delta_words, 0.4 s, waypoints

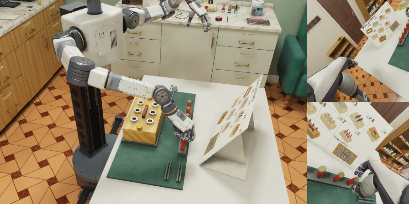R 141 846 928, 0 100 0, 90 0 -43, 29, tips 15 25 124, 23 69 126, 6 69 125, -10 40 66, -22 39 59. L 254 617 1590, 0 100 0, -78 0 62, 96, tips 15 12 123, 21 -106 124, 4 -106 125, -13 -107 122, -28 -104 102. Base. Camera 1810, 1 58 81, 100 -2 0

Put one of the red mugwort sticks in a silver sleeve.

R down 7 cw 1 close 1t500503500i500497500m500498500r500500500l501500500 L right 0
